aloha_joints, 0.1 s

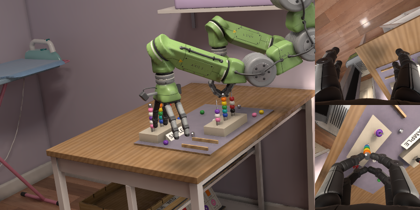R joints -27 -18 72 59 117 151 110, 438 -16 148, 0 -1 -100, 83 56 0, 11, tips 18 -13 146, 18 14 146, -18 7 144, -18 -6 143. L joints 36 -16 72 59 114 155 -135, 408 435 157, 0 -1 -100, 84 -54 0, 126, tips 18 74 147, 18 -74 147, -18 -74 147, -18 74 147. Torso joints 692. Base. Camera -432 1773 676, 53 -80 -27, -85 -52 -11
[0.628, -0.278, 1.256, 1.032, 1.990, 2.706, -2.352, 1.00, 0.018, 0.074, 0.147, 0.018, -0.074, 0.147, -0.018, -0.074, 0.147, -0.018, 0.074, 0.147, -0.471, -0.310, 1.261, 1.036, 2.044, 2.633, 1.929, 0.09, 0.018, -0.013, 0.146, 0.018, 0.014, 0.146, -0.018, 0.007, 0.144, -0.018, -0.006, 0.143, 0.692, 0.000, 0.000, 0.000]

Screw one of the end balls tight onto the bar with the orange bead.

[0.628, -0.277, 1.256, 1.032, 1.990, 2.706, -2.352, 1.00, 0.018, 0.074, 0.147, 0.018, -0.074, 0.147, -0.018, -0.074, 0.147, -0.018, 0.074, 0.147, -0.471, -0.344, 1.266, 1.072, 2.021, 2.662, 2.393, 0.00, 0.018, -0.008, 0.144, 0.018, 0.006, 0.143, -0.018, 0.005, 0.143, -0.018, -0.004, 0.142, 0.692, 0.000, 0.000, 0.000]
